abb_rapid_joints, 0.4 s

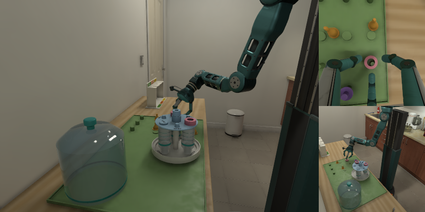R joints 54 12 82 52 -92 67, 426 -263 68, 38 -10 -92, -55 -83 -13, 56, tips 0 -36 152, 31 18 152, -32 18 152. Torso joints 836. Base. Camera 383 749 421, 14 -94 -30, -99 -15 -1
MoveAbsJ [53.5,12.3,82.5,51.8,-92.0,66.5], vmax, fine, tool0;
g_MoveTo 56.0;
Set_thumb [0.0,-35.9,152.2];
Set_index [31.4,18.2,152.5];
Set_middle [-31.7,18.3,152.2];
Set_torso [835.9];
Set_base [0.0,0.0,0.0];

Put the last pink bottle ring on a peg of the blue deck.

MoveAbsJ [50.8,16.8,77.1,47.1,-93.8,72.2], vmax, fine, tool0;
Set_thumb [0.0,-36.0,152.2];
Set_index [31.8,17.7,152.4];
Set_middle [-31.7,18.6,152.1];
Set_base [0.2,0.0,0.0];
